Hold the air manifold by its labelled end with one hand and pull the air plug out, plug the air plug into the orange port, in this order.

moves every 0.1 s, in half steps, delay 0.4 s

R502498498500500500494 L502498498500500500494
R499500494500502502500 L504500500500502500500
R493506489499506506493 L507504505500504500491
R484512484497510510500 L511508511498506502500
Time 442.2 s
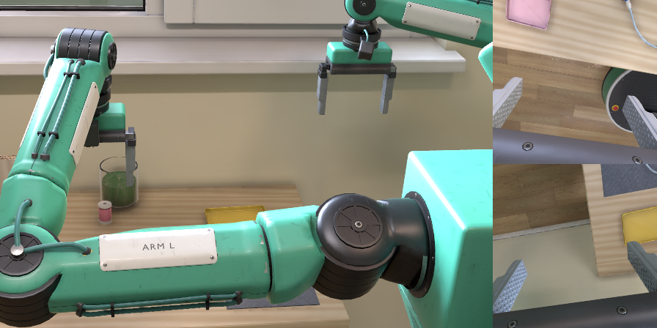C527 R559656606500600499401500485110e648616584 L448663536500600500599500515110e444648452

R477518477496514514494 L512512516496510502495
R467526470496518518500 L516516522496514502500
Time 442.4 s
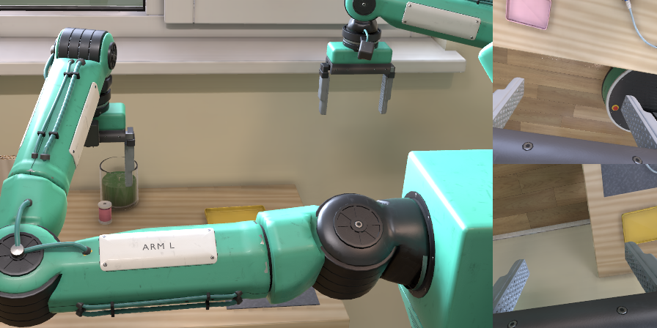C527 R559656606500600499401500485105e648616584 L448663536500600500599500515107e444648452

R460530463496522520494 L521522529496518502494
R456534461493524523500 L524528537496522502500
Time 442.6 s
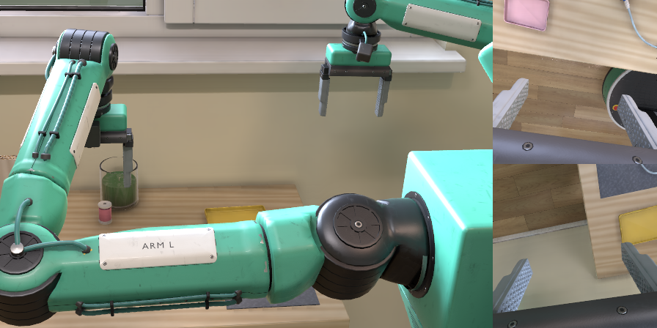C527 R558657605497600499401497488098e649616584 L449664537500600500599500513098e444648452

R455534458493526525494e503532508 L525532541494524503494
R454534460493526525500e502528504 L527534542494524503500e499470546
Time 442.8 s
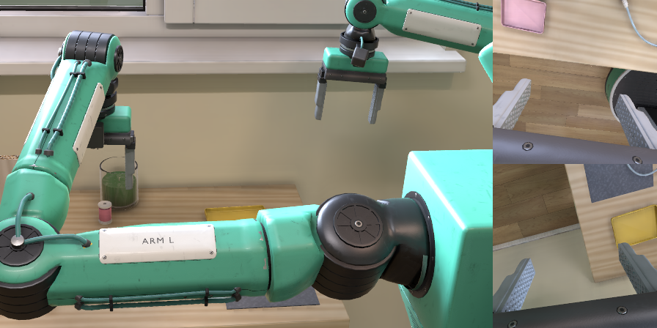C527 R554660602492600498401491494092e649618585 L450666539499600498600501509093e443647454

R454534460493526525494 L527534542494524503494e501460544
R455534458493526525500 L527532543494526503500e502448551
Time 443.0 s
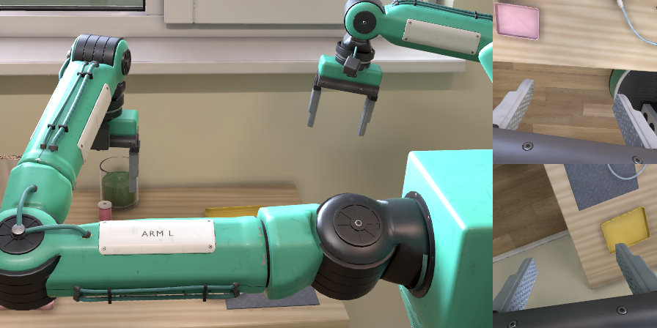C527 R550663598484599497401484503086e649621585 L452668543498600496600502501087e443645457

R455534458493526525494 L527534543492526503494e504446553
R454532460493526525500 L527534542494526501500
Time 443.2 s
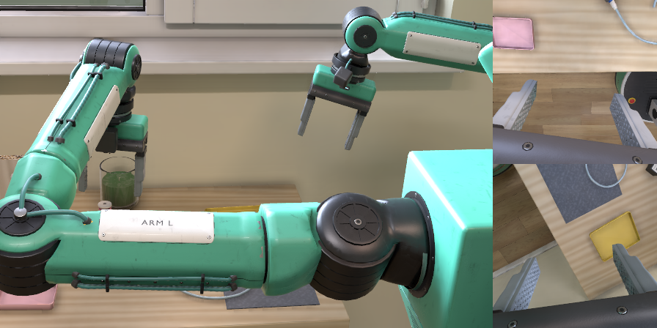C527 R544667594475597496404475513080e650624586 L455672548497600494600503492081e442643461

R452532460493526525495 L527534543494526501494e509454559
R452532460493526525500 L527534543494526503500e513450562
